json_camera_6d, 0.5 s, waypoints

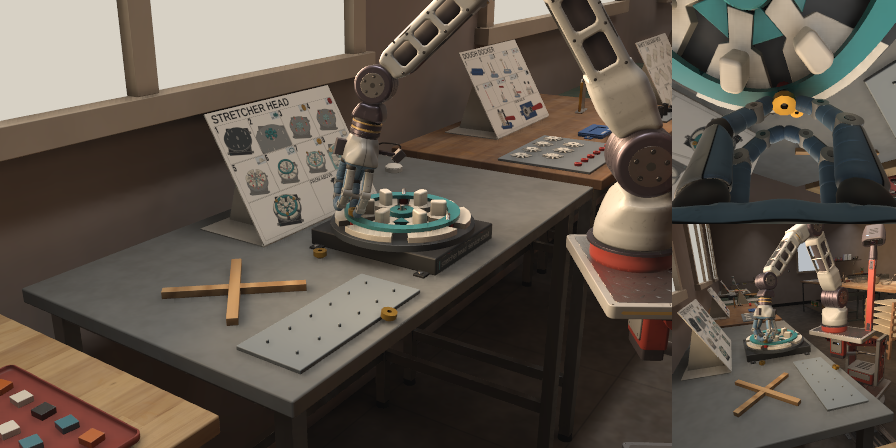R 23 -35 1537, -22 93 29, 17 33 -93, 20, tips 19 -17 146, 18 19 146, -18 5 142, -18 -5 142. Base. Camera 584, -2 -94 -34
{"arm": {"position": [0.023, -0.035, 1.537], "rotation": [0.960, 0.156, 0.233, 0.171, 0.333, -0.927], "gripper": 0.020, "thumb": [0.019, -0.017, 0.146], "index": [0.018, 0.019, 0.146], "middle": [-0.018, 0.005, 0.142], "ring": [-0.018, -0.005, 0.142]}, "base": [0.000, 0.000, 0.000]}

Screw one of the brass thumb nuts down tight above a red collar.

{"arm": {"position": [0.026, -0.039, 1.548], "rotation": [0.777, 0.414, -0.474, -0.605, 0.282, -0.744], "gripper": 0.006, "thumb": [0.019, 0.010, 0.133], "index": [0.018, -0.018, 0.126], "middle": [-0.018, -0.018, 0.128], "ring": [-0.018, 0.018, 0.128]}, "base": [0.000, 0.000, 0.000]}
